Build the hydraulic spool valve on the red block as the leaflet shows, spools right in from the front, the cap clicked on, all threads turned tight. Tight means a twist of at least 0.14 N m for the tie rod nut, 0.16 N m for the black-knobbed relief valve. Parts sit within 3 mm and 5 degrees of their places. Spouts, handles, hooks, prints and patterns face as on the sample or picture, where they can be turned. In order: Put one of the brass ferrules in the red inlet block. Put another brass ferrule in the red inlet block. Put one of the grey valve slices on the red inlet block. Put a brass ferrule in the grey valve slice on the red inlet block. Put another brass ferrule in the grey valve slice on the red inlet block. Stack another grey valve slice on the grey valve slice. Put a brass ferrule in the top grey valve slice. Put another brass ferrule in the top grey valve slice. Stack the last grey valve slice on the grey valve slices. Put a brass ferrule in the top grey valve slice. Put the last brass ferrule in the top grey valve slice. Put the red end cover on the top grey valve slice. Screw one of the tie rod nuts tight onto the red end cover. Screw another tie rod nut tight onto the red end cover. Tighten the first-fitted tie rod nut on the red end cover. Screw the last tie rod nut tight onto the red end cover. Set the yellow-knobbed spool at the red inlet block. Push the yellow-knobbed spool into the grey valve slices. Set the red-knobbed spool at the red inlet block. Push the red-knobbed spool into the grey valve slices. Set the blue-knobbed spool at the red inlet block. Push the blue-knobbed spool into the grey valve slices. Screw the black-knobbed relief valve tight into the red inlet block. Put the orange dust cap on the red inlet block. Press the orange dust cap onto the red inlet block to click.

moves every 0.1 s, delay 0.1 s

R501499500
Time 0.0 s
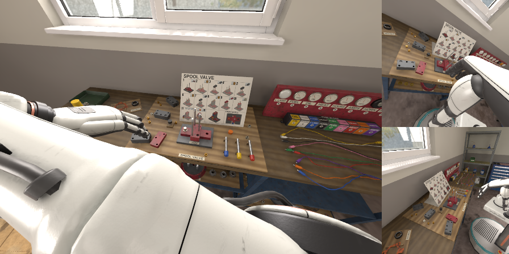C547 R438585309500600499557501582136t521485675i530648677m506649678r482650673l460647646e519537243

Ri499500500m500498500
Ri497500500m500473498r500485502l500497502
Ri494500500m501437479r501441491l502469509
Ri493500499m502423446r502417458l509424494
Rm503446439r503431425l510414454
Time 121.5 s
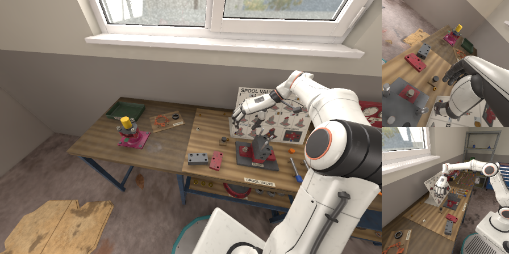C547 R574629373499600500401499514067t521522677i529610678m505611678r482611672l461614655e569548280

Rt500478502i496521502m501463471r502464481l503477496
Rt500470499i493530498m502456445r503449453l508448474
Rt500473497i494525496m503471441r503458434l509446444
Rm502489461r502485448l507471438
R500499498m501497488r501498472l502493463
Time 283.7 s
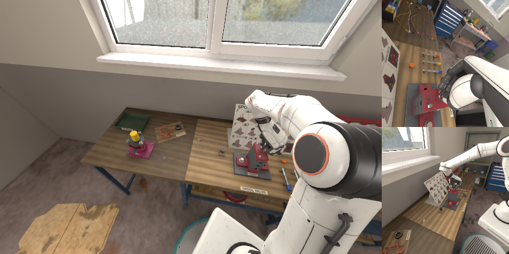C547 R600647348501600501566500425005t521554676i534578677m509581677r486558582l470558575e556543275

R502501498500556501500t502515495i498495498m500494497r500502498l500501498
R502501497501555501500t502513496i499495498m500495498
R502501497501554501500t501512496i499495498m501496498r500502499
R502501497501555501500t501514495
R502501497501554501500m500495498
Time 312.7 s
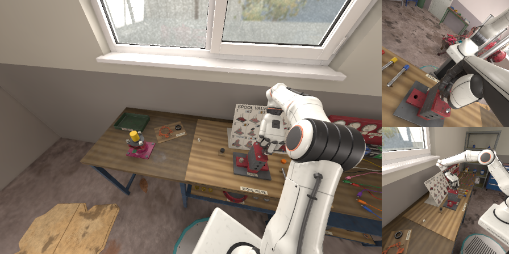C547 R601648349499600495476495403002t517555675i534574676m508583677r486560579l469559572e570558291

R499502497
hold
Rt509528489i496490496m499487494
Rt503510497i499497499m499495498
Rt500499500i500501500m499500500
Rt500499500m500501500
R499502497t500499500i500502500m501502500
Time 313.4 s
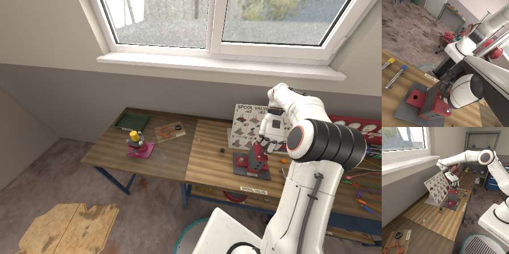C547 R601647349499600495473495404004t517554676i535574677m508584677r486561579l469559572e570558292

Rt501498500i500503500m501502500
Rt502493500i501509500m500506500r500499502l500499502
Rt503489501i501515501m500510500r500500505
Rt505488501i501516501m500507500r500498505l501497507
Rt505487502i498508501m500502501r500497509l501499505
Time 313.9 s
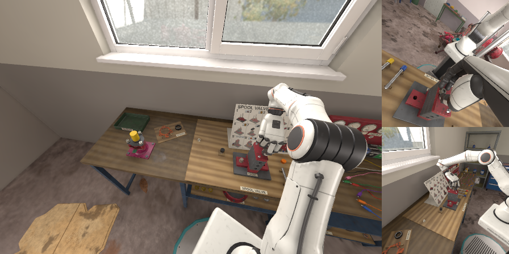C547 R601648349499600495473495404016t518550675i535584677m509591677r486560582l469558574e570558291

Rt505488502i498501501m500497501r500498508l502497505
Rt505489502i499497500m500496500r500499507l501498504
Rt506490503i500498500l501498504
Rm500499500
Rl500501502
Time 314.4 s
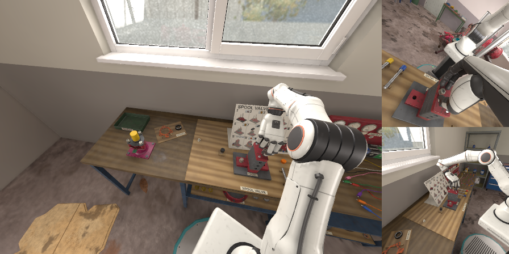C547 R600648349499600495473495404026t520543675i534590678m509591678r486557593l470554582e571558291

Rt506492502r500500501
R502499499t506492502
R502496499
R501496499t503496502l500500501
Rt497505500
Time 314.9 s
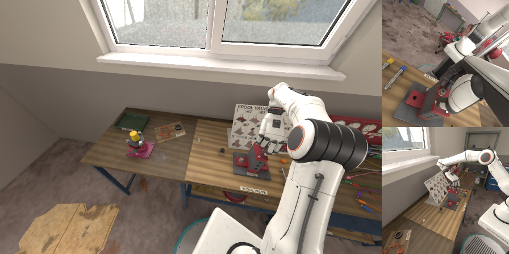C547 R601647349499600495473495404034t526535678i534590678m509590678r486557594l470555584e570558291

Rt496507499
R500499498
Rt498503499
hold
R500499498
hold
R500499498
hold
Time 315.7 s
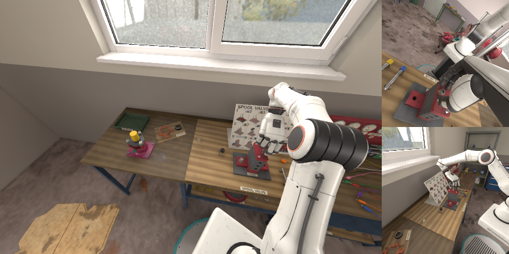C547 R601646348499600495472495404027t521542677i534590678m509590678r486557594l469555585e570558291

hold
R499492498500499500500t500501500i500499500m500499500
R495486498500498500500
R481486498500493500500
R467490497500488500500
R457493500500484500500
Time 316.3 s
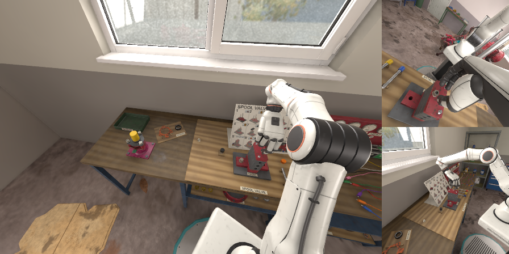C547 R595642348499600495479495402025t522543677i534589678m509590678r486557594l469555585e567556289

R454497503500482500500
R456505510501482500500
R458512516501482500500
R458516519500481500500
R459517521500482501500
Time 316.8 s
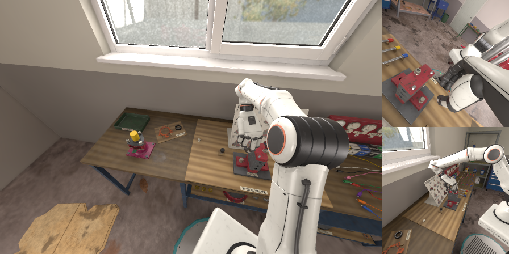C547 R571644353501600496513496401025t522543677i534589678m509590678r486557594l469555585e554552289

R460518522501482501500
R462519523502482501500
R462520524502481501500
R464521524502481501500
R465523526502481501500
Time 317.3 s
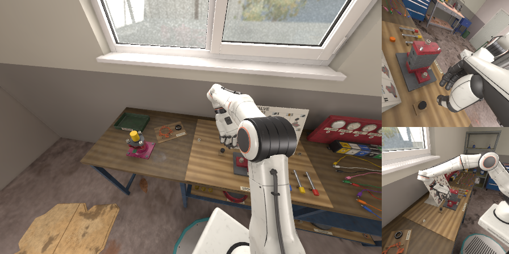C547 R550655366502600497547496412025t522543677i534589678m509590678r486557594l469555585e542560297

R466524527502482501500
R468524527502482501500
R468524527502481502500
R468524528502481502500
R467524528502482501500
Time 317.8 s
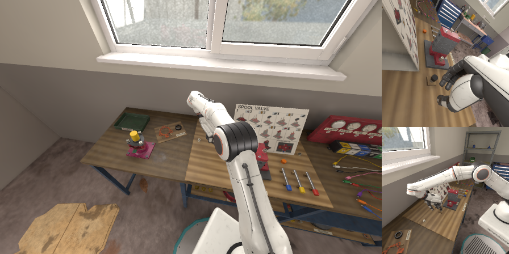C547 R531669381501600498574497433025t522543677i534589678m509590678r486557594l469555585e530573305

R468524528502482501500
R468524527502482501500
R472523525502483501500
R476521522502485502500
R486518514502491502500
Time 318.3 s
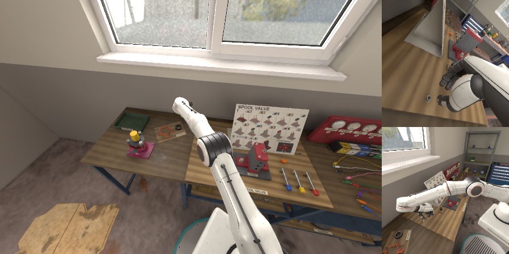C547 R515683395501600498592498461025t522543677i534589678m509590678r486557594l469555585e519592311

R496514506502497501500
R501507501
hold
R501498499
hold
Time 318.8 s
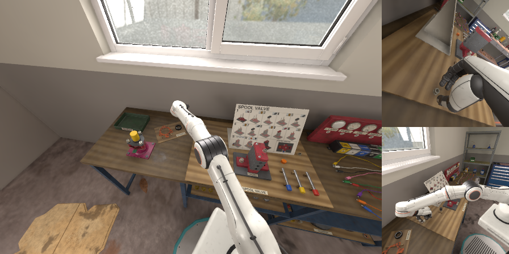C547 R512688398500600500594500466025t522543677i534589678m509590678r486557594l469555585e516598312

hold
hold
hold
R501498499
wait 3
R501500499500494500500
R501501500500488500500
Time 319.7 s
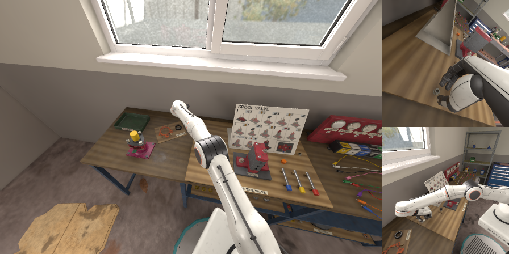C547 R512688398500600500594500466025t522543677i534589678m509590678r486557594l469555585e517598312

R501500500500484500500
R501500500500483500500
R501501500501483500500
R501501500501482500500
R501501500500482500500
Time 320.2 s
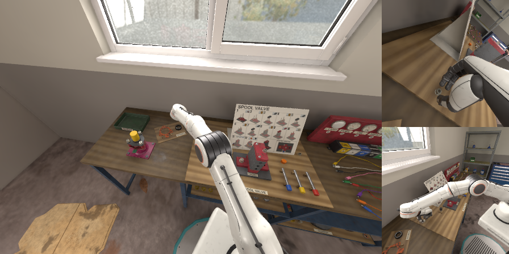C547 R513689399500600500600500493025t522543677i534589678m509590678r486557594l469555585e517586308

R501501500500483500500
R501501500501483500500
R501501501501483500500
R501502500500486500500
R501505499500490500500
